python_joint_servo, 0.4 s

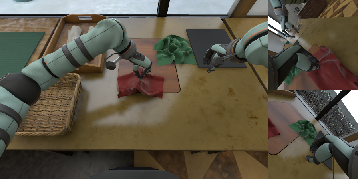R joints 49 70 -23 122 84 -100 83, 536 -271 122, -1 1 -100, 100 0 -1, 25, tips 13 20 104, 18 58 105, 3 58 105. L joints 76 31 -49 86 109 -85 -7, 530 -30 72, 0 0 -100, 4 100 0, 0, tips 12 -29 105, 19 -39 104, 3 -41 105. Torso joints 144. Base. Head 0 43. Camera 209 -1 487, 52 0 -85, 0 -100 0
right.servo_j([0.862, 1.220, -0.409, 2.129, 1.463, -1.754, 1.455])
right.gripper.move(0.025)
right.move_thumb(0.013, 0.020, 0.104)
right.move_index(0.018, 0.058, 0.105)
right.move_middle(0.003, 0.058, 0.105)
left.servo_j([1.332, 0.542, -0.848, 1.507, 1.902, -1.485, -0.125])
left.gripper.move(0.000)
left.move_thumb(0.012, -0.029, 0.105)
left.move_index(0.019, -0.039, 0.104)
left.move_middle(0.003, -0.041, 0.105)
torso.move(0.144)
base.move(0.000, 0.000, 0.000)
head.move(0.000, 0.752)

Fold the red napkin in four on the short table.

right.move_middle(0.004, 0.059, 0.105)
left.servo_j([1.393, 0.574, -0.838, 1.534, 1.972, -1.526, -0.067])
left.move_thumb(0.014, -0.046, 0.099)
left.move_index(0.017, -0.031, 0.101)
left.move_middle(0.004, -0.036, 0.103)
